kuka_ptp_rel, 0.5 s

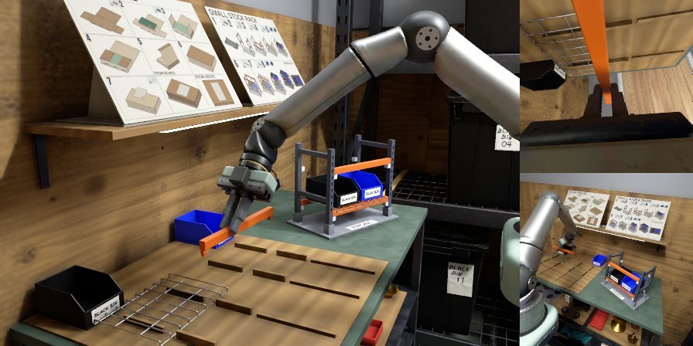R joints -23 47 -6 82 60 50 73, 627 346 1015, 6 66 -75, -100 7 -2, 13. Torso joints 594. Base. Camera 176 1080 1319, 45 -86 -22, -89 -46 0

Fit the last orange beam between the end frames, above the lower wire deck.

PTP_REL {A1 7.55, A2 -8.71, A3 -2.89, A4 6.51, A5 -2.56, A6 5.82, A7 -1.82}
GRIP(0.3)
